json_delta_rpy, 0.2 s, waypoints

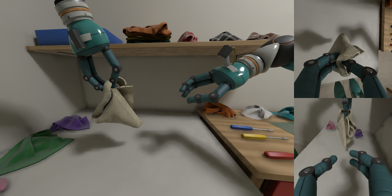R 491 -106 1006, 1 87 -49, 96 13 25, 28, tips 0 -22 145, 12 23 146, -12 23 146. L 474 122 1037, 21 -27 -94, -13 -96 24, 2, tips 0 4 143, 12 -15 145, -12 -14 145. Base. Head 3 17. Camera 201 5 1085, 95 5 -30, 5 -100 0

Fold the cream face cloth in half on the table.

{"right": {"position": {"x": 2.0, "y": 17.1, "z": 16.9}, "rotation": {"roll": -0.9, "pitch": -3.0, "yaw": 2.5}, "grip": 0.21, "thumb": {"thumb_x": 0.0, "thumb_y": -2.0, "thumb_z": 1.0}, "index": {"index_x": 0.0, "index_y": 0.0, "index_z": 1.0}, "middle": {"middle_x": 0.0, "middle_y": 0.0, "middle_z": 1.0}}, "left": {"position": {"x": 0.0, "y": 0.0, "z": 0.1}, "rotation": {"roll": -0.1, "pitch": 0.0, "yaw": 0.0}, "grip": 0.00, "thumb": {"thumb_x": 0.0, "thumb_y": -27.0, "thumb_z": -19.3}, "index": {"index_x": 0.0, "index_y": 22.1, "index_z": -10.1}, "middle": {"middle_x": 0.0, "middle_y": 24.6, "middle_z": -11.9}}, "head": {"pan": 0.1, "tilt": 0.1}}
